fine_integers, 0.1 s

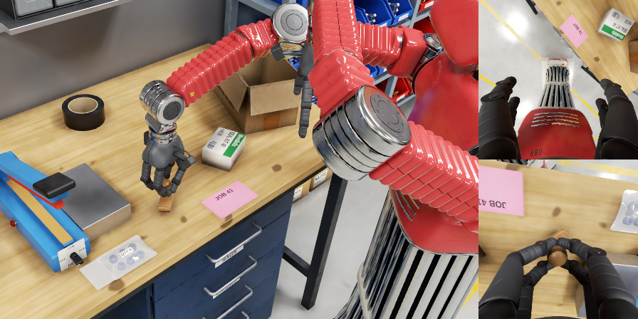R 643 -36 68, 0 0 -100, 59 80 0, 0, tips 19 -9 144, 18 5 144, -18 6 144, -18 -7 144. L 347 -5 331, 0 0 -100, 0 -100 0, 126, tips 18 74 147, 18 -74 147, -18 -74 147, -18 74 147. Camera 520 895 928, -4 -77 -63, -100 -1 7
64345,-3551,6824,-9807,-29834,18,0,1880,-908,14445,1842,543,14410,-1842,558,14410,-1842,-711,14431,34692,-543,33122,31415,-4,-29,12610,1842,7400,14657,1842,-7403,14656,-1842,-7403,14656,-1842,7408,14654

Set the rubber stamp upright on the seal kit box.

63536,-4750,9560,-9809,-29835,14,0,1848,-483,14254,1842,-217,14107,-1842,-271,14040,-1842,253,14053,34658,-550,33140,31415,-4,-8,12610,1842,7400,14657,1842,-7403,14656,-1842,-7403,14656,-1842,7408,14654
